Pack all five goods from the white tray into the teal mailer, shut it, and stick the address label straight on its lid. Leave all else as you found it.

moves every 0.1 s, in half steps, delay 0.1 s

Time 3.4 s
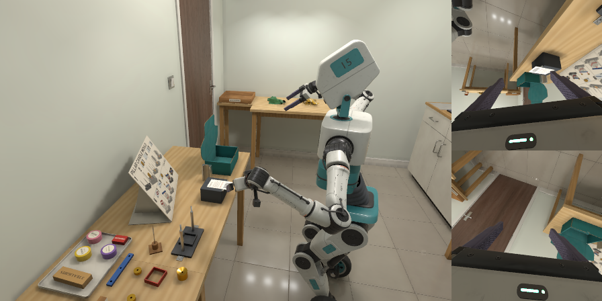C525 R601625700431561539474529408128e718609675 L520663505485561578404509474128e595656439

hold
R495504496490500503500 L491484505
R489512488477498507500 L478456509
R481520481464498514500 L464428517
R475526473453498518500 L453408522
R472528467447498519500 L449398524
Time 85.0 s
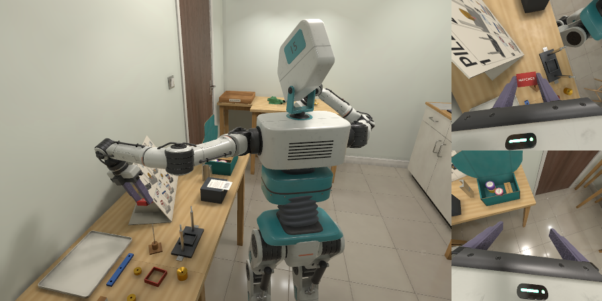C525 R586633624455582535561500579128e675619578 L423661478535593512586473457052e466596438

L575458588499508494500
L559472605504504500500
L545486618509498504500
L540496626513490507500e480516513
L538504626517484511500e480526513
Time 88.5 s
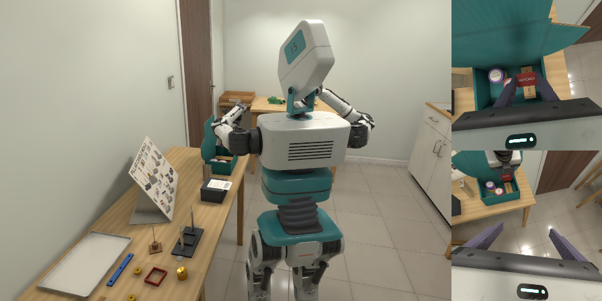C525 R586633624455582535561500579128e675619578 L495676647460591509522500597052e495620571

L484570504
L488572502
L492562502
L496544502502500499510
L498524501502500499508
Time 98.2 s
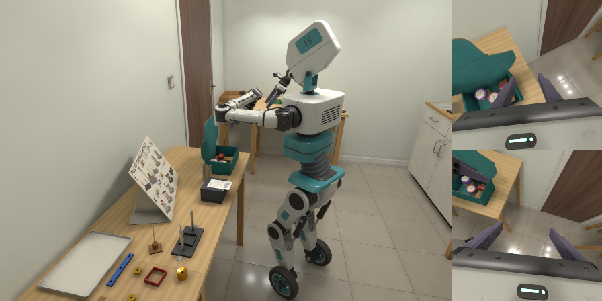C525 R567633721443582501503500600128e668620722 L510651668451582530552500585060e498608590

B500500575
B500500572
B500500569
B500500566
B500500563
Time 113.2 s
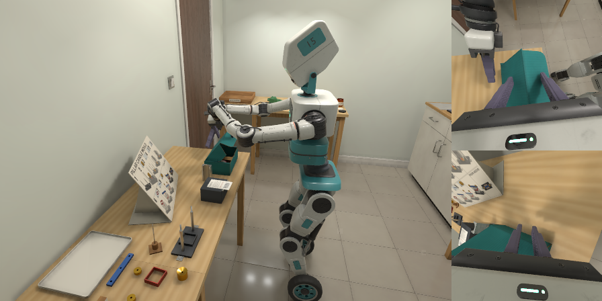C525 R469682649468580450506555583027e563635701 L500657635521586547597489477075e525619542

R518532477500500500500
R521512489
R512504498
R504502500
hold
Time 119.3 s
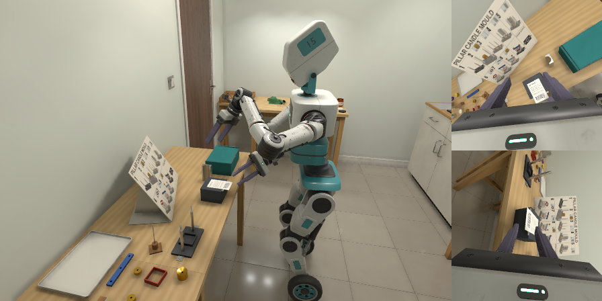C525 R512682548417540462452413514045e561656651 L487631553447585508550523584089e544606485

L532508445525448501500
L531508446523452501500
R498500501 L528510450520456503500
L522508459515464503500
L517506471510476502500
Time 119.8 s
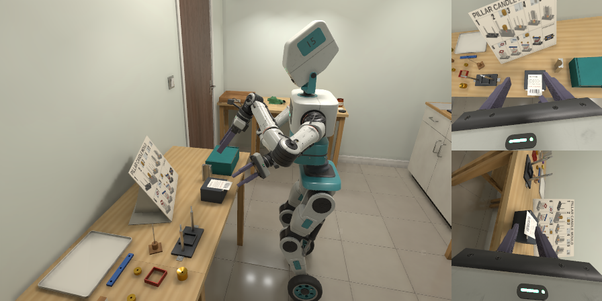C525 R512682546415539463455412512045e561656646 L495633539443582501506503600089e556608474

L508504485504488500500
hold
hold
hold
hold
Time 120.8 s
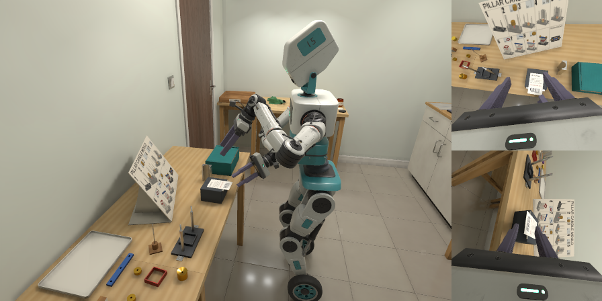C525 R512682546416539463454412512045e564660646 L496634536443582499498500600089e559608472

R455502478
R457502482e502498483
R473500487e508504489
R491502496
hold
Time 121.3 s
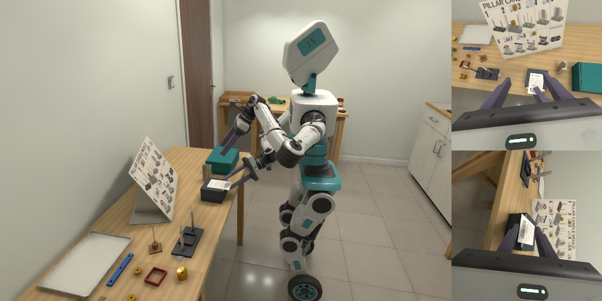C525 R502682542415539463454412512045e564659642 L496633536443582499498500600089e559608472

R501500502500500500460
R500500500500500500460
R500500500500500500460
hold
R500500500500500500477
hold
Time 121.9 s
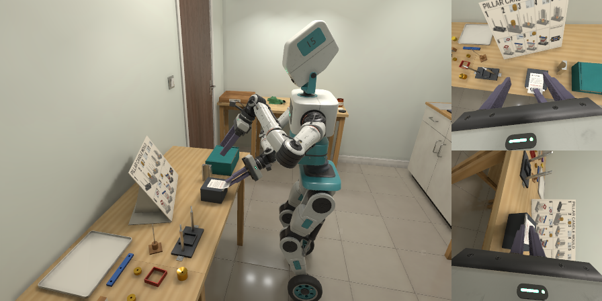C525 R502682542415539463454412512001e565659642 L496634536443582499498500600089e559608472

R500500500
hold
hold
hold
hold
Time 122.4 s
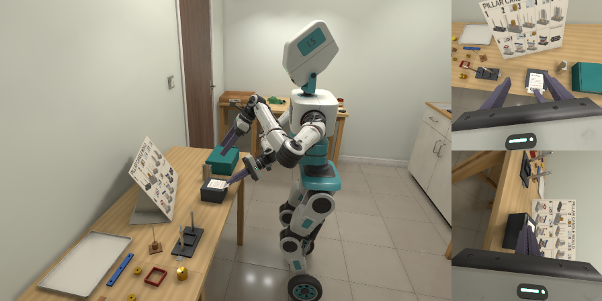C525 R502682542415539463454412512000e565659642 L496634536443582499498500600089e559608472

R501482502
R504458503e499500503
R509440513
R515430524
R516436530
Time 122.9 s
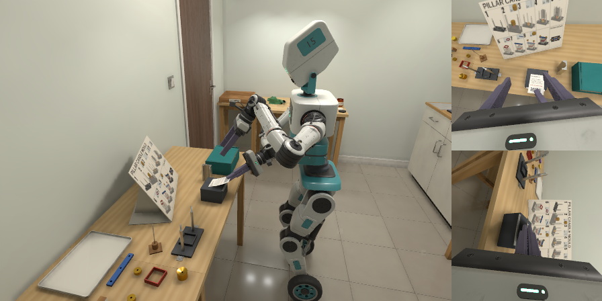C525 R503674543416539463454412512000e564659643 L496634536443582499498500600089e559608472

R513452529
R508472520
hold
hold
hold
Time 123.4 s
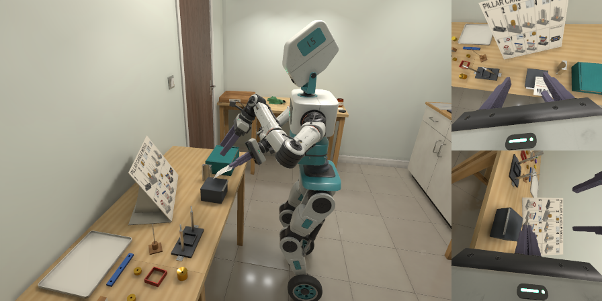C525 R506663549416539463454412512000e562657647 L496634536443582499498500600089e559608472

hold
R503490528498498501500
R506482560499496503500
R508478590499496503500
R511474609498496501500e502494614
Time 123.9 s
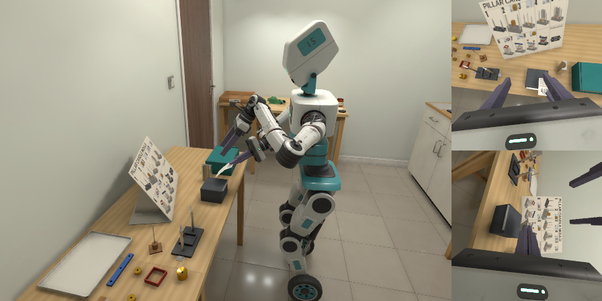C525 R507661556416538462455411512000e562658653 L496634536443582499498500600089e559608472

R510476619498496501500
R508482624499496503500
R503490627
R495496626502500504500
R487508626503502505500
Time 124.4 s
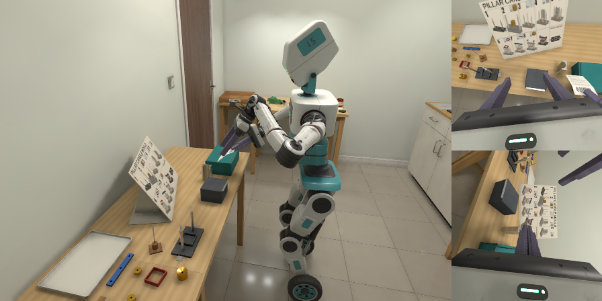C525 R509656589417536458456411511000e568655688 L496634536443582499499500600089e560608472

R480518623504504507500e579458617
R477524616502504508500
R475528605504504507500
R481528582
R488520556502502504500
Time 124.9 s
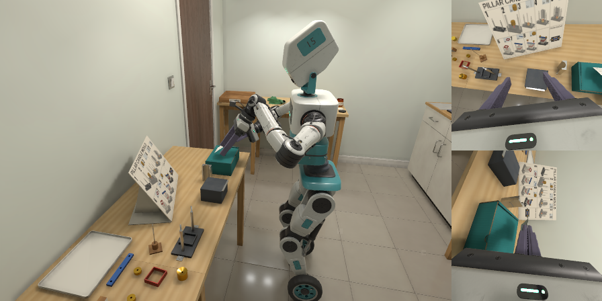C525 R504661621414532461462408509000e589644718 L496634536443582499499500600089e560608472

R495512530
hold
hold
hold
R497520499
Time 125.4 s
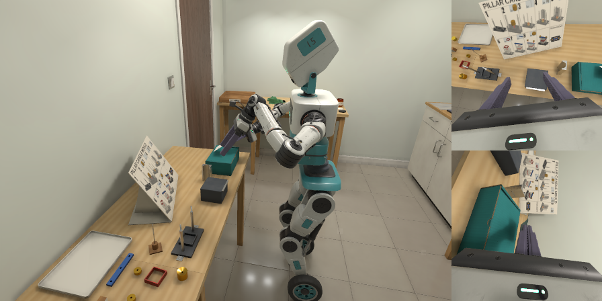C525 R503664629413531462464407509000e596642722 L496634536443582499498500600089e559608472

R498540496500498500500
R503544496498498496500
R508540498498500492500
R510538497496500488500
R510538497496500488500
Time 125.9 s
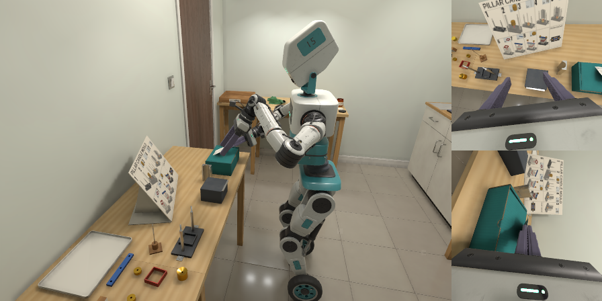C525 R503672628414533461461408509000e597645720 L496634536443582499498500600089e559608472

R508532498500500491500
R506526499499500494513
R501510502
R496494502
hold
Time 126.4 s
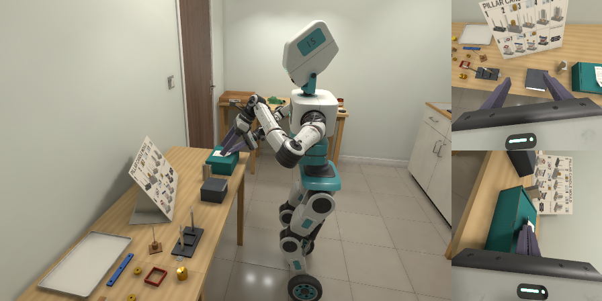C525 R505680628417538460454412511000e598646720 L496634536443582499498500600089e559608472

hold
hold
hold
hold
hold
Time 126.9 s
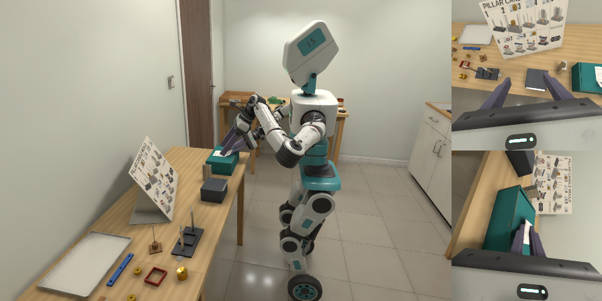C525 R504679628416538460455412511013e598646720 L496634536443582499498500600089e559608472

R520494508
R537488515504500498493
R530474514514498493500
R507466510524494485487
R463484506533492481500e421446496
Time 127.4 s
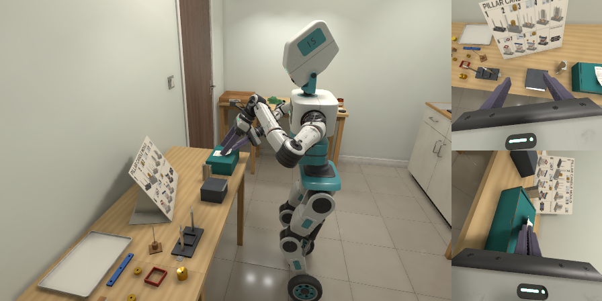C525 R510675631418544462451413504000e599642723 L497633536443582499498500600089e559608472

R420504503535490480500e399452474
R403514500529492483500e401462461
R408518500524494485500e417472457
R434524503517496489500
R461528502509498495500
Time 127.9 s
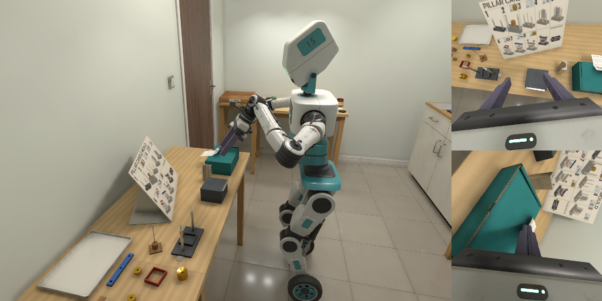C525 R488676631430565472439424478000e576630716 L496634536443582499498500600089e559608472

R483532502
R495532503
R501522502
R501514502
R501502502
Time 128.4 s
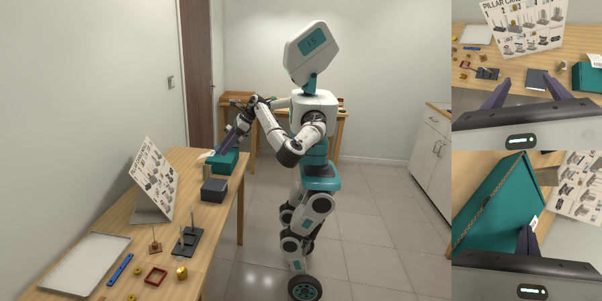C525 R485681632430566473439425475001e573631713 L497633536443582499498500600089e560608472

R507490501
R537490492
R562498486
R546512490
R516522496
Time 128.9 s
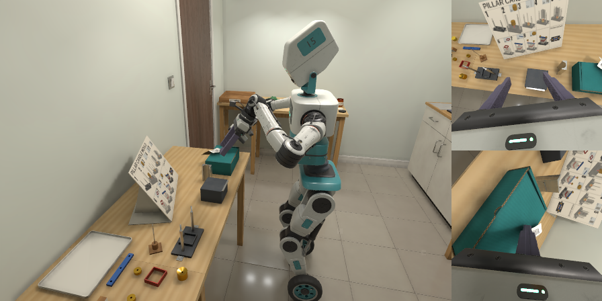C525 R493680630430567473438425475000e575632715 L496634536443582499498500600089e559608472

hold
hold
R500500500500500500500
hold
hold
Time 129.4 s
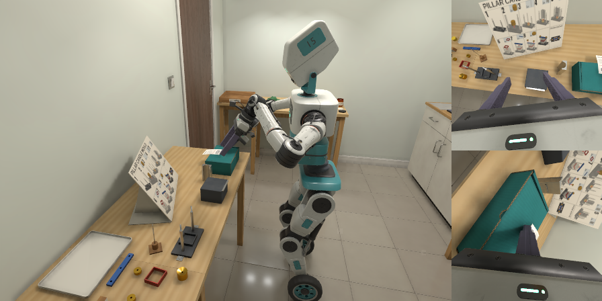C525 R494682630430566473439425476000e576633715 L496634536443582499498500600089e560608472

hold
hold
R509474504 L503498532500506500492
R518446509498502496510 L505498567500514500478
R512444514486508487506 L508496597500520500500
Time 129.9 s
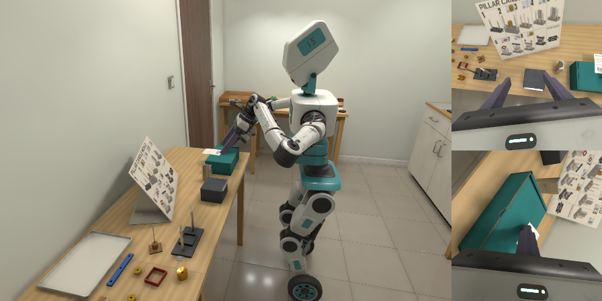C525 R496678630430566473438425476000e576632715 L497633541443582501502500600089e557608473

R502458517475514473508 L511496618500524500462
R493472517466516464500 L512498629500526500500e422492581
R489482517462518461500e503486505 L512498631500526500471e435474579
R488486515461520459508e500484504 L513496630500528500500e439470583
R487488514461520459512 L514496632502528499485e448482587
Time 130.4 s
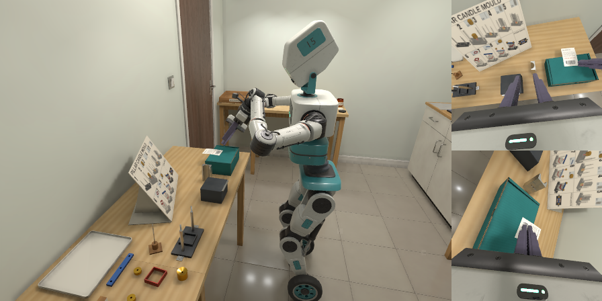C525 R495669635447576462417444505007e577625719 L500632574444582514525501597035e538606493

R487488514461522459500 L513496630502528499500
R487486514462520457503 L513496630501528502489
R488484515462520457500 L513496626503526501500
R487484514461520459504 L511496613502524499493
R487484514462520461500 L509496588502518499500
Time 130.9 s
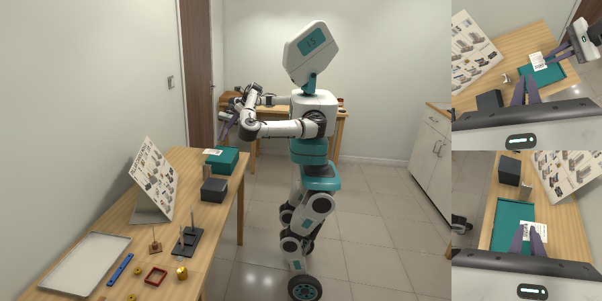C525 R491664639468575442408489537021e576623718 L504631610450582527549500587000e526602520

R484484513461522459504 L507498562501512502500
R484482513461522459500 L502500530501508502500
R485480515463520458503 L500500509
R483480515464520460500
R481480515462520461504
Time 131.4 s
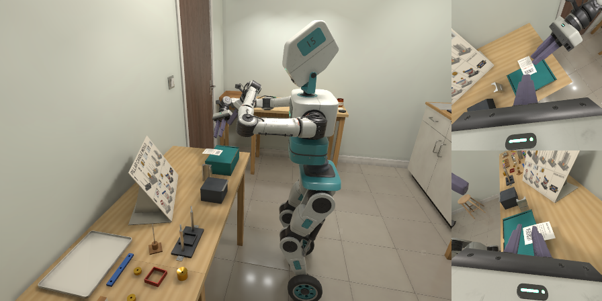C525 R487659643481559421422540549028e572627714 L505631622452582531556501583000e524602531

R481480516461522459500 L499500498
R480480517463522458504
R480478517464520460500e487508484
R477478516462520461503e490508485
R476478519461522459500e491512487
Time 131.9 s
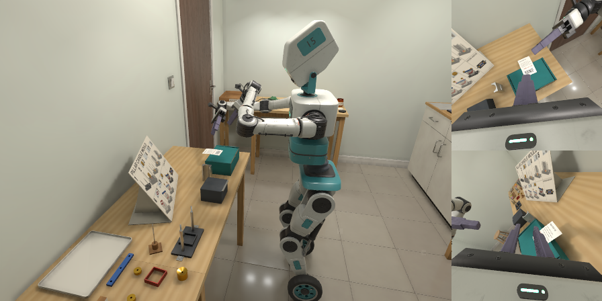C525 R481653648482534407456581538039e568631710 L505631621452582532556500583000e524602531

R479480520461520459504
R478480518465520462500
R477480516468518465500e502528486
R483484515475514473500e504530487
R489492510481510481500e504524491
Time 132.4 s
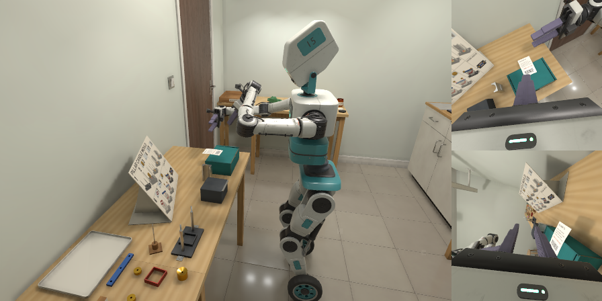C525 R475647653473509404495599511043e567636706 L505631621452582532556500583000e524602531

R492496506490506489500
hold
R500498500
hold
hold
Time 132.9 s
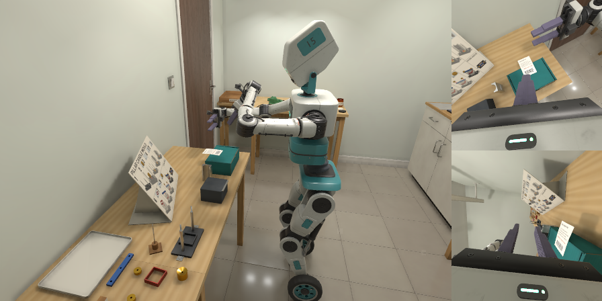C525 R474647654470505405502600505043e568639705 L505631621452582532556500583000e524602531

R500508500e500508500 L500508500e501502497
R500520500e500520500 L500520500e501514497
R500534500e500534500 L500532500e500532500
R500544500e499542498 L500542500e500542500
R500552500e498544496 L500552500e499548498
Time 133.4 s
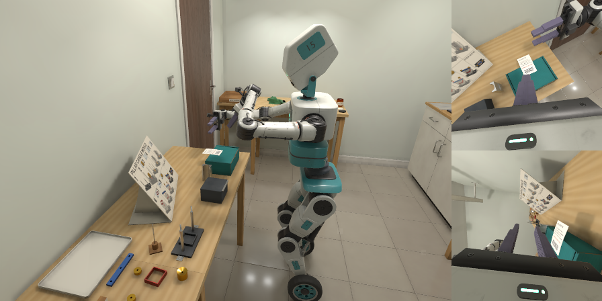C525 R474653654470505405502600505043e568643705 L505637621452582532556500583000e524605530

R500546500e499542498 L500548500e499544498
R499542498e499542498 L500542500e500542500
R499540498e500542500 L500540500e500540500
R500542500e500542500 L500542500e500542500
R501540502e501542502 L500540500e500542500
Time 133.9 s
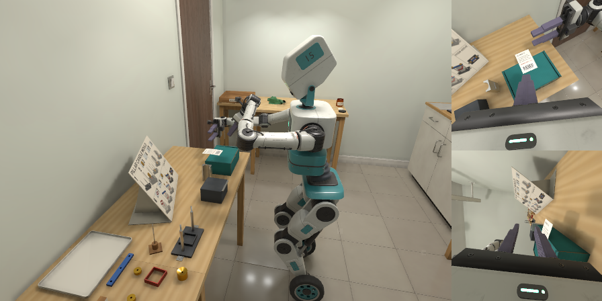C525 R474665654470505405502600505043e568655704 L505650621452582532556500583000e524618530

R500544500e500542500 L500542500e500544500
R500542500e500542500 L501542502e500542500
R500540500e500542500 L501542502e500542500
R500538500e501542502 L500538500e500540500
R500532500e502540504 L500530500e500536500
